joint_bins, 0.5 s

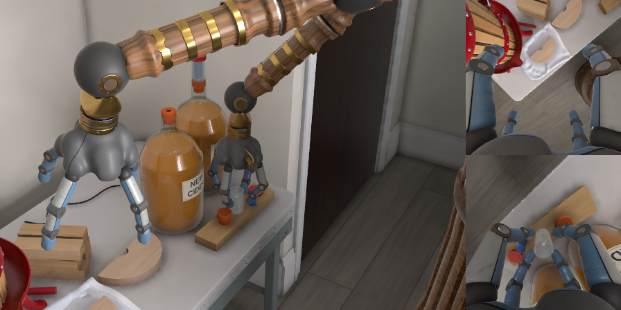R joints -83 -48 52 66 57 -45 26, 363 -587 81, 3 5 -100, 87 -49 0, 56, tips 0 -37 179, 37 0 179, 0 38 179, -38 0 179. L joints -78 65 104 93 -51 -73 34, 645 -92 417, 17 -17 -97, -55 -84 5, 195, tips 0 110 179, 110 0 179, 0 -110 179, -110 0 179. Torso joints 530. Camera 456 842 1084, -5 -85 -52, -100 5 1

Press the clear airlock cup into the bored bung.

128 128 128 127 128 128 128 60 128 132 128 124 128 128 128 124 128 132 128 128 128 128 128 128 128 128 128 255 128 128 128 128 128 128 128 128 128 128 128 128 128
